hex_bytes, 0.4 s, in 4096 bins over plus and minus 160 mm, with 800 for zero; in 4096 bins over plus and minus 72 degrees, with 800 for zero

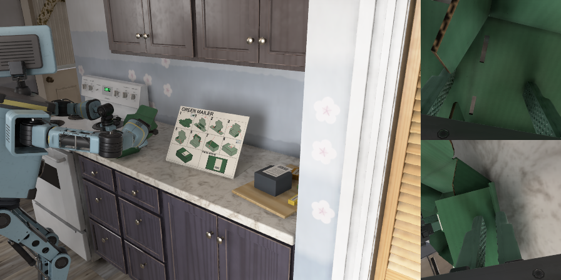R -422 694 1841, -32 68 66, 48 72 -51, 13. L -613 750 2016, 1 100 1, 67 0 -75, 80. Base. Camera 765, -1 35 94, 100 3 0

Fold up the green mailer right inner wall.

85DA5D8586EC6DC8A9FD2800800800800800800466800800800
